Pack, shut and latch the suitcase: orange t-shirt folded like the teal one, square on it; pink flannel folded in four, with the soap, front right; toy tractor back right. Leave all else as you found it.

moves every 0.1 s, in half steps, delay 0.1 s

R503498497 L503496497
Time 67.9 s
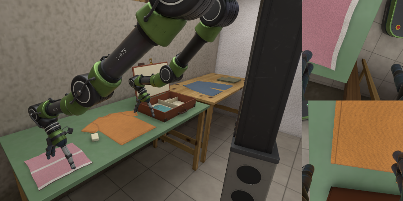C521 R491636548500600500412500547126t500425646i512574647m488574647e530553495 L403636415500600500588500453126t500575645i512426647m488426647e457543387

E490497
E466490
L505498496 E432481
E400472
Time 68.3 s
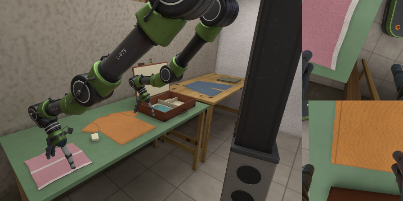C521 R491637548500600500412500547126t500425646i512574647m488574647e530553495 L403636415500600500588500453126t500575645i512426647m488426647e456543387

E380467
E377466
E392470
E423478
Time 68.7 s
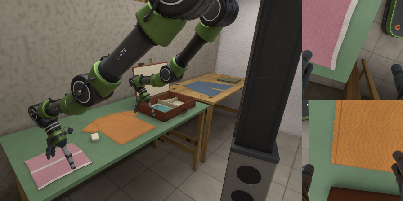C521 R491637548500600500412500547126t500425646i512574647m488574647e530553495 L403636415500600500588500453126t500575645i512426647m488426647e457543387

hold
hold
hold
hold
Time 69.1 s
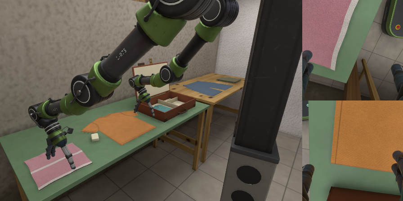C521 R491637548500600500412500547126t500425646i512574647m488574647e530553495 L403636415500600500588500453126t500575645i512426647m488426647e457543387

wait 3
E505500
E520500
E544499
E571498
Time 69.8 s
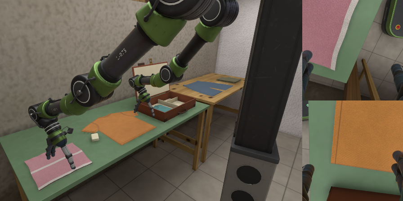C521 R491636548500600500412500547126t500425646i512574647m488574647e530553495 L403636415500600500588500453126t500575645i512426647m488426647e457543387

E598498
E622497
E643497
E659496
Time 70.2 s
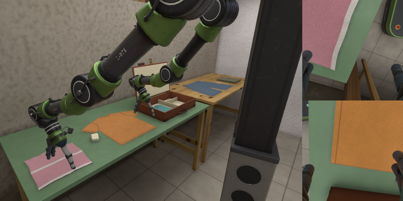C521 R491637548500600500412500547126t500425646i512574647m488574647e530553495 L403636415500600500588500453126t500575645i512426647m488426647e457543387

E671496
E676496
R501496497 E676496
E670496
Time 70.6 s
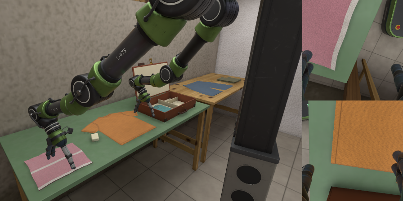C521 R491636548500600500412500547126t500425646i512574647m488574647e530553495 L403636415500600500588500453126t500575645i512426647m488426647e457543387

E659496
E643496
E622497
E598498
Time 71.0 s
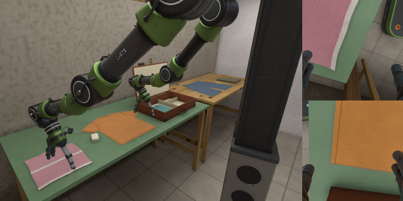C521 R491636548500600500412500547126t500425646i512574647m488574647e530553495 L403636415500600500588500453126t500575645i512426647m488426647e457543387

E570498
E541499
hold
hold
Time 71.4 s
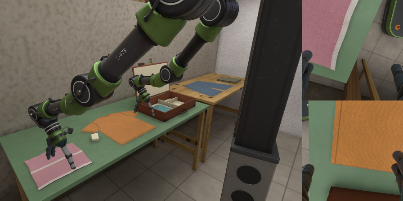C521 R491636548500600500412500547126t500425646i512574647m488574647e530553495 L403636415500600500588500453126t500575645i512426647m488426647e457543387

hold
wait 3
E498500
E484505
E458513
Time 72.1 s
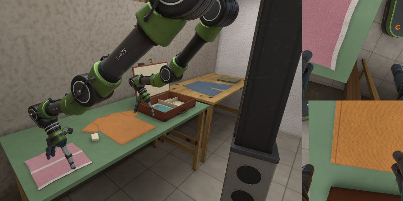C521 R491636548500600500412500547126t500425646i512574647m488574647e530553495 L403636415500600500588500453126t500575645i512426647m488426647e457543387

E425523
E393532
E368539
E353544
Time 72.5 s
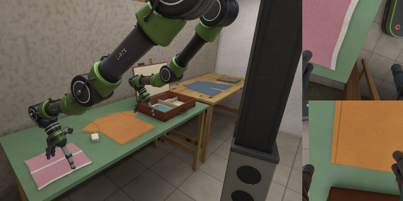C521 R491636548500600500412500547126t500425646i512574647m488574647e530553495 L403636415500600500588500453126t500575645i512426647m488426647e457543387

E350545
E358543
E378537
E407528
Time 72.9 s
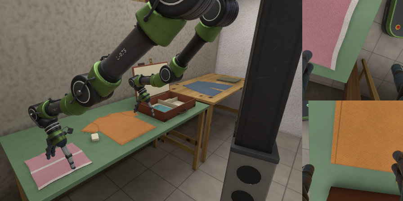C521 R491636548500600500412500547126t500425646i512574647m488574647e530553495 L403636415500600500588500453126t500575645i512426647m488426647e457543387

E443517
hold
hold
hold
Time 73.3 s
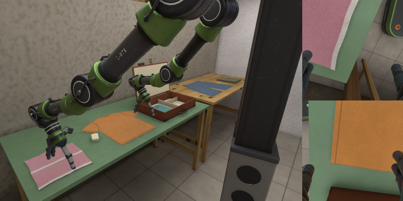C521 R491636548500600500412500547126t500425646i512574647m488574647e530553495 L403636415500600500588500453126t500575645i512426647m488426647e457543387

hold
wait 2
R495498496503502501500t500502500i500498500m500498500 L501496497501498502500t500498500i500502500m500502500
R487498493507504501500t500505502i500496501m500496501 L499494498501494502500t500494502i500504502m500504502
R470500486514506504500t500503500i500497500m500497500 L495494498500488504500t500497500i500503500m500503500
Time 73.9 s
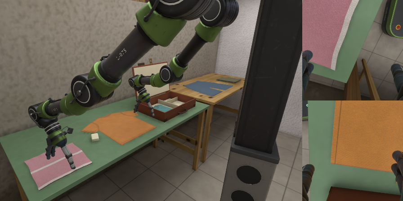C521 R490636548500600501412499548126t500427646i512572647m488572647e530553495 L403636415500600500589500454126t500573646i512428647m488428647e457543386

R457500480519510506500t500506502i500496501m500496501 L490492498499484507500t500493503i500506502m500506502
R444498471524514507500t500517504i500488503m500488503 L486490499500478509500t500483504i500514503m500514503
R434494465528518510500t500502499i500497499m500497499 L484488500501474511500t500498499i500503499m500503499
R431492460529520512500t500498497 L483486498501472511500
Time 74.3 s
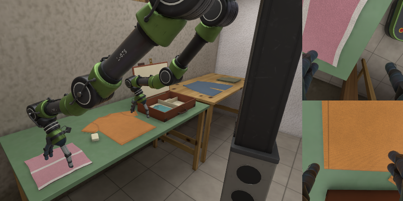C521 R480636544497599515416489554107t500439649i512563649m488563649e529556489 L400635416495600500594505465106t500561649i512438649m488438649e457544385

R433490454527522513500t500495497i500501498m500501498 L483486498499472512500t500506496i500497497m500497497
R435488451524522515500t500501498i500498499m500498499 L485486497500472509500t500500499i500501499m500501499
R440488446523522517500t500505501i500496501m500496501 L487484498500472509500t500493501i500505501m500505501
R443486444521522518500t500517502i500487502m500487502 L487482498502472508500t500480503i500515503m500515503
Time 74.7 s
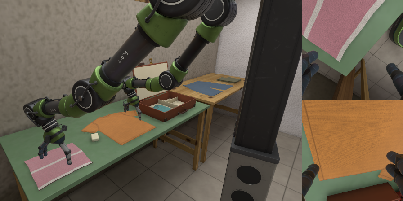C521 R468635537492595531426474562110t500436646i512563647m488563647e529559481 L396633415489599498598510482111t500565646i512437647m488437647e459546383

R447484440520522516500t500504500i500496500m500496500 L489482497502472508500t500497500i500504500m500504500
R453482437518524517500t500501499 L491482496502472508500t500501499
R455480433515524519500t500502499i500499499m500499499 L491482496501472506500t500501499i500499499m500499499
R460480429512526518500t500516500i500489500m500489500 L492482498501472506500t500501499i500499499m500499499
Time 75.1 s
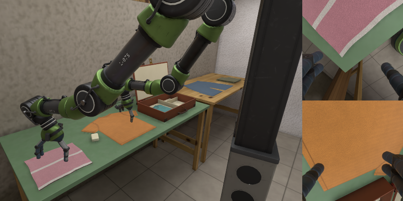C521 R459632526488590543438459567098t500442646i512557647m488557647e531562473 L394630415485599497599515499100t500559647i512442647m488442647e461549381

R462480425510526519500t500503499i500497499m500497499 L494482497501472506500t500497500i500503500m500503500
R468480422508526519500t500500499 L497482495503472505500t500485500i500512500m500512500
R472478422508526519500t500496499i500500499m500500499 L497480495502472504500t500498499i500503499m500503499
R476478417505526518500 L497478495504472503500t500499499i500502499m500502499
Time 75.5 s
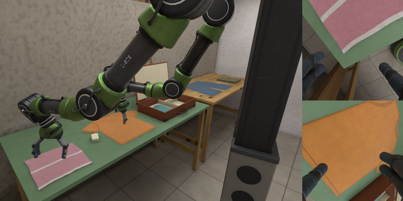C521 R453628513486585550455449573088t500448645i512553646m488553646e533565466 L393627415483598495597518516082t500549647i512450647m488450647e463551379

R482478415503526519500t500503500i500496500m500496500 L500478496502472504500t500498499i500503500m500503500
R487480412499526519500t500504500 L502478495504472503500t500499500i500501500m500501500
R491478410499526519500t500511500i500492501m500492501 L503478496504474503500t500494500i500505500m500505500
R497478409496526518500t500503500i500497500m500497500 L504478495503474501500t500499500i500502500m500502500
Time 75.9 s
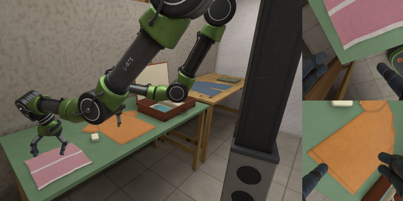C521 R450625498485583553473445579079t500452645i512549647m488549647e537567460 L392624414483598494593518532082t500549646i512450647m488450647e465553377

R500478407493526517500t500511500i500490500m500490500 L506478494503474501500t500493500i500505500m500505500
R504480405491526516500t500499500i500498500m500498500 L506476494503474501500t500499500i500502500m500502500
R507478403491526516500t500507500i500496500m500496500 L507474496504474500500t500493500i500505500m500505500
R513478400488526516500t500499500i500499500m500499500 L509476495504474498500t500499500i500502500m500502500
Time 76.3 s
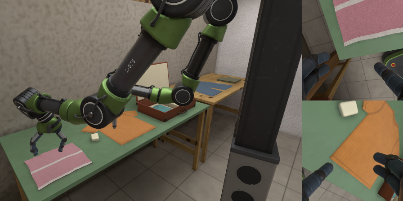C521 R450621482485584552491446584068t500458646i512543647m488543647e542569455 L393620413484598493587518546074t500545646i512454647m488454647e467555375

R517478400487526514500t500502500i500497500m500497500 L511474494504474498500t500493499i500505500m500505500
R523478399483524511500t500504500i500496500m500496500 L512474496505474497500t500500499i500503500m500503500
R526478400482524509500t500503500i500497500m500497500 L514474497505476497500t500493499i500505499m500505499
R531478397480524509500t500505500i500496500m500496500 L514474497505476497500t500500501i500503500m500503500
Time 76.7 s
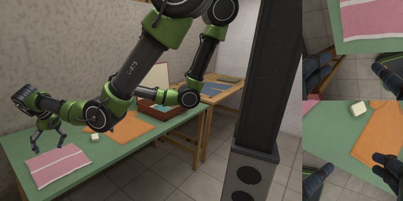C521 R453617464487587547508454588060t500462646i512539647m488539647e548571452 L395616412486599493579515560065t500541645i512459647m488459647e469557373

R534476398478524510500t500513498i500490499m500490499 L516474496504476495500t500493500i500504500m500504500
R540476397477524508500t500502500i500499500m500499500 L516474496504476495500t500500501
R545474397476524506500t500509498i500493499m500493499 L519472497504476495500t500494499i500504500m500504500
R549474397474522502500t500497500i500499500m500499500 L520472496504476495500t500499500
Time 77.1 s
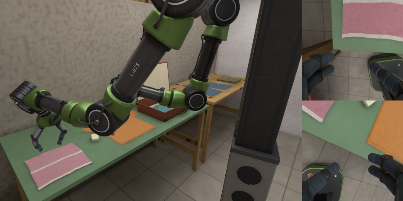C521 R459613446489592537524466591048t500469645i512534646m488534646e554572450 L397611412490599494569512571057t500537646i512462647m488462647e472559372

R552472398473522501500t500500501i500496500m500496500 L520472496506478494500t500493499i500504500m500504500
R555470398472520499500t500501500i500499500m500499500 L523472497506478494500t500499500
R560470400471520497500t500508499i500495500m500495500 L521470498506478494500t500494499i500505499m500505499
R565468400470518495500t500501500i500499500m500499500 L524470498505478493500t500486497i500512498m500512498
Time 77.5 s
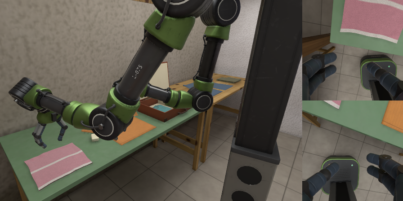C521 R468609427492597523535481592042t500471645i512531646m488531646e560573449 L401606411494600496559507580049t500532645i512466646m488466646e475561370

R568466403469518494500t500509498i500492499m500492499 L526470498505480493500t500498500i500505500m500505500
R568466411471516493500t500500501i500497500m500497500 L526472498505482493500t500496500i500504500m500504500
R563468423474514494500t500504500i500496500m500496500 L521474498505484493500t500503502i500500501m500500501
R550474444479510495500t500512497i500490498m500490498 L517482498504488495500t500498500i500502500m500502500
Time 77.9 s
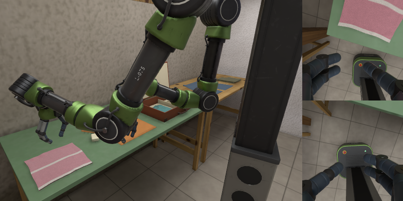C521 R480603411498600507544495590033t500475645i512526646m488526646e566573450 L405602411498600499550502587036t500526645i512473646m488473646e477563368

R534482462486506494500t500501500i500499500m500499500 L512488498503492496500t500502501i500501501m500501501
Rt500510497i500492498m500492498
R508496494496502497500t500493503i500502502m500502502
hold
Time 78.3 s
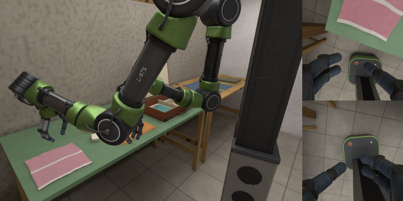C521 R484601406500600501546499589019t500483643i512520645m488520645e568573451 L406600410500600500547500588037t500527645i512474647m488474647e478563368

Rt500493502
Ri500502500m500502500
Rt500499500
hold
L504496500
R504498500 L505496502
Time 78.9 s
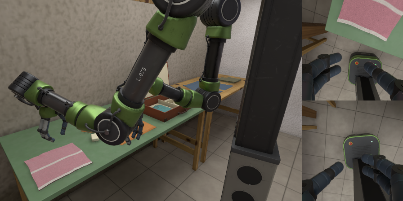C521 R484601406500600500547500588030t500476645i512523646m488523646e568573451 L406600410500600500547500588037t500528646i512474647m488474647e478563368

hold
hold
hold
hold
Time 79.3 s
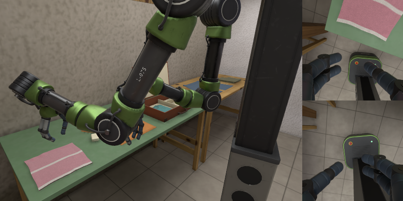C521 R484601406500600500547500588030t500476645i512523646m488523646e568573451 L406600411500600500547500588037t500528646i512474647m488474647e478563368

B505497497
B513491493
B522484488
B530478484
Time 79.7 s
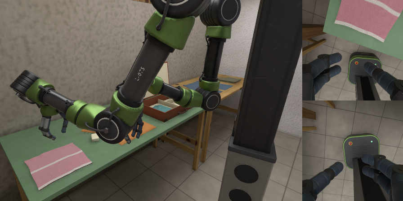C521 R482600411500600501548499587030t500476645i512523646m488523646e567573456 L404600417500600501548499587037t500528646i512474647m488474647e475563375

B538472479
B544467476
B548463473
B552461471
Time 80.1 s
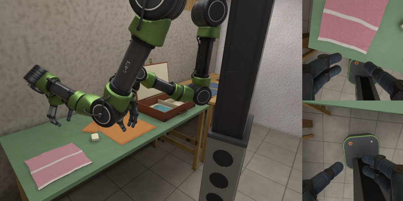C521 R474601439500600500554500584030t500476645i512523646m488523646e562573476 L397600451500600500555500584037t500528646i512474647m488474647e464563401

B554460469
B554460469
B552460470
B550462472
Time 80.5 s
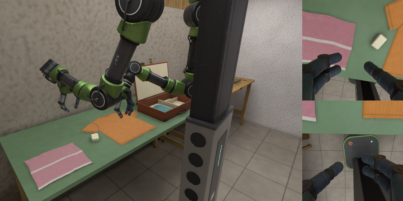C521 R466601473500600500562500579030t500476645i512523646m488523646e558573502 L390600491500600500562500579037t500528646i512474647m488474647e454563436

B546466475
B540470478
B533475481
B526481485
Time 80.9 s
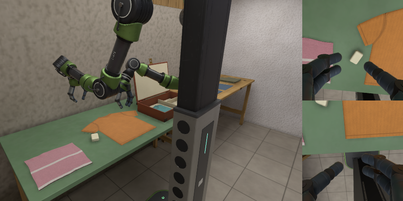C521 R463601500500600500567500574030t500476645i512523646m488523646e556573522 L389600524500600500567500574037t500528646i512474647m488474647e448564463

B517488490
B508495496
hold
hold
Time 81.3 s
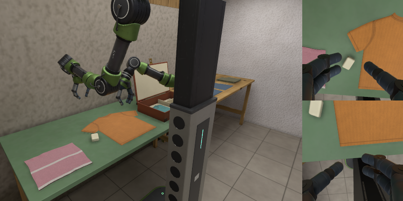C521 R463601507500600500568500573030t500476645i512523646m488523646e556573527 L389600531500600500568500573037t500528646i512474647m488474647e447564470

hold
hold
hold
hold
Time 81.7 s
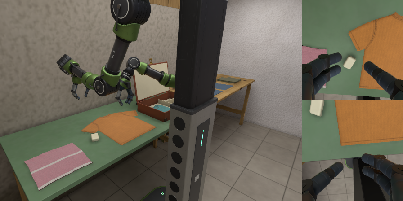C521 R462601506500600500568500573030t500476645i512523646m488523646e555573527 L388600530500600500568500573037t500528646i512474647m488474647e446563470

hold
hold
hold
R503500497 L503500497
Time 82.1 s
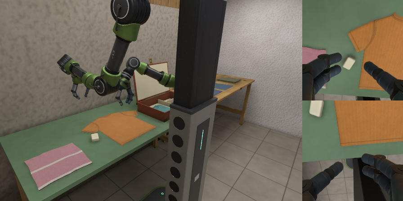C521 R462601506500600500568500573030t500476645i512523646m488523646e556573527 L389600531500600500568500573037t500528646i512474647m488474647e446563470

R503508500e497508500 L503508500e497506503
R501520501e497520500 L501518501e497518503
R501534501e497536500 L501532501e497534503
R503546500e497546500 L503544500e499546501
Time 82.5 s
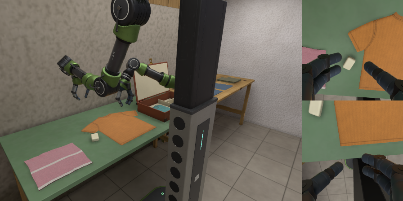C521 R462604506500600500568500573030t500476645i512523646m488523646e556576527 L388603531500600500568500573037t500528646i512474647m488474647e446566470

R503556500e500552500 L501556499e500552500
R501564499e503552500 L501564499e500554500
R501560499e503552500 L501560499e500552500
R503556500e500552500 L503554500e500552500
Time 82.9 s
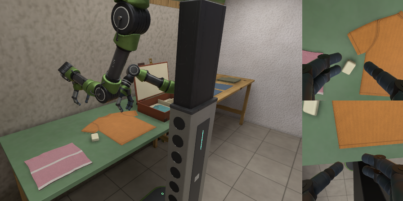C521 R462614506500600500568500573030t500476645i512523646m488523646e556585527 L388614531500600500568500573037t500528646i512474647m488474647e447575470

R503552500e500552500 L503550500e499552501
R503548500e497552500 L503548500e499552501
R503548500e497552500 L503548500e499552501
R501550499e497552500 L503550500e499552501
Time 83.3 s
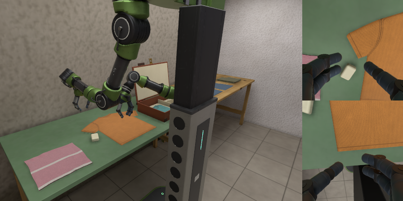C521 R462623506500600500568500573030t500476645i512523646m488523646e556594527 L388623531500600500568500573037t500528646i512474647m488474647e447584470

R501552499e500552500 L503552500e499552501
R501552499e500552500 L503552500e499552501
R503552500e500552500 L501550499e499552501
R503550500e500552500 L501548499e499552501
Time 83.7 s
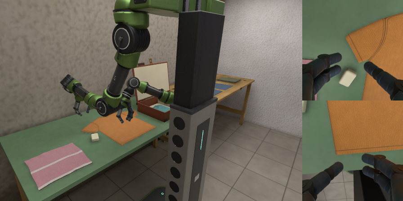C521 R462632506500600500568500573030t500476645i512523646m488523646e556603527 L388632531500600500568500573037t500528646i512474647m488474647e447594470

R503550500e500552500 L501548499e499552501
R503550500e499552499 L503550500e499552501
R501552499e499552499 L503550500e499552501
R501550499e497552500 L503550500e499552501
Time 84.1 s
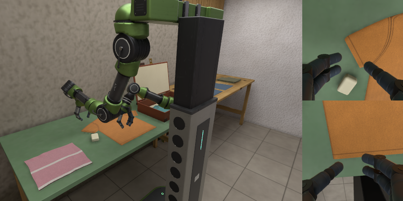C521 R462642506500600500568500573030t500476645i512523646m488523646e556613527 L388641531500600500568500573037t500528646i512474647m488474647e447603470

R501544499e496552498 L501542499e499550501
R503532500e494546500 L501532499e497544503
R503518500e496530498 Le497528503
L503506500
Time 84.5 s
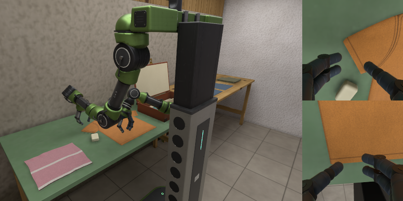C521 R462648506500600500568500573030t500476645i512523646m488523646e555621527 L388647531500600500568500573037t500528646i512474647m488474647e446611470

hold
hold
R500502494 L504504504
R496506487 L504508510
R489514477 L506516519499500501500
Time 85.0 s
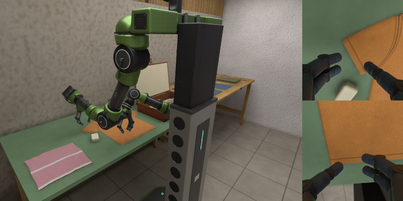C521 R462648506500600500568500573030t500476645i512523646m488523646e555621527 L389648531500600500568500573037t500528646i512474647m488474647e446611471

R484522468 L508524526497500503500
R485532467 L509534527496500504500
R487540471 L508540526
R494544481500500500500 L507544516497500503500
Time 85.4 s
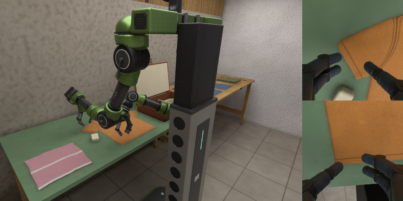C521 R459652501501600500568499573030t500476645i512523646m488523646e553621527 L389653535499600498568502573037t500528646i512474647m488474647e447610473

R497542491 L504542507
R503534497 L504534502
R503524500 L503524500
R503514500
